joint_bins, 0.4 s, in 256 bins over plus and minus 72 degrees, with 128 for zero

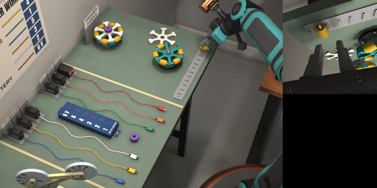R joints 43 -15 122 34 53 -68, 507 -272 59, 57 9 -82, -15 99 0, 25. Camera -41 738 1164, 41 -47 -78, -78 -63 -2

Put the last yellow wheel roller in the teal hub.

129 129 128 129 129 125 57
